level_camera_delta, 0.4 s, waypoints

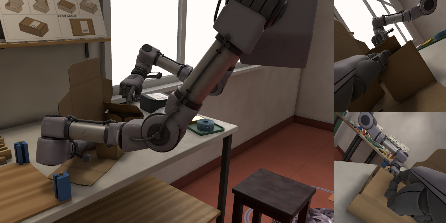R -133 368 1202, -12 93 -35, -29 -37 -88, 0, tips 32 78 94, 26 110 121, 5 40 64, -11 37 59, -27 36 55. L -225 462 952, 23 81 54, -16 58 -80, 29, tips 53 -105 74, 30 -143 97, 5 -154 102, -20 -145 97, -44 -122 85. Base. Camera 472, 1 31 95, 100 -3 0

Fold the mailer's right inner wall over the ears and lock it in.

R507503498500500500500t500500500i500499500m500500500r500500500l500500500 L512518496498500496504t508503500r500500500l502506507 B500500500
